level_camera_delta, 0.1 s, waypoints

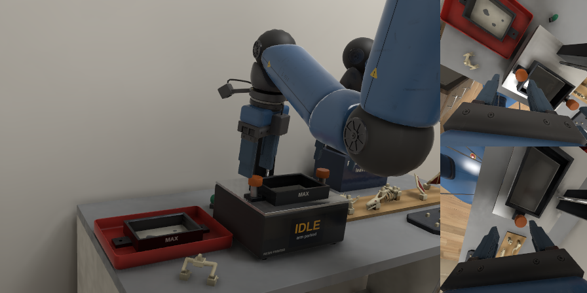R 269 238 909, -9 99 7, -89 -11 45, 65. L 89 238 808, -5 99 10, 64 -5 77, 59. Base. Camera 420, 2 24 97, 100 -7 0

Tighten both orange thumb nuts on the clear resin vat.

R530490480510513517529 L490490460516502510533 B500500500
